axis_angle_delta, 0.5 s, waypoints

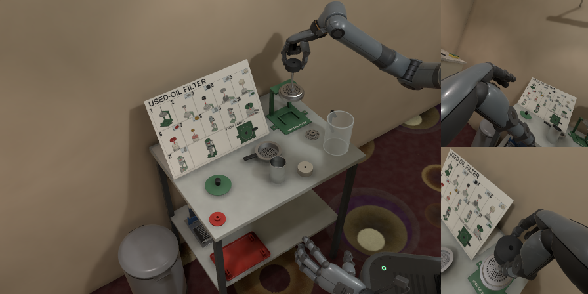R 572 -459 1003, 12 27 -96, 91 -42 0, 29, tips 17 13 124, 26 73 125, 6 45 64, -14 43 57. L 455 295 991, 23 -92 -31, -92 -10 -38, 96, tips 17 13 122, 29 -106 123, 6 -107 125, -18 -107 121. Base. Camera 558 924 1978, 15 -69 -71, -99 -16 -6

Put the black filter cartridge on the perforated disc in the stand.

right position: 0.0 0.0 -4.9; gripper: 1.4; thumb: 0.4 1.9 -0.3; index: -0.2 -1.9 -0.5; middle: 0.0 0.0 0.0; ring: 0.0 0.0 0.0
left position: 0.0 0.0 -0.1
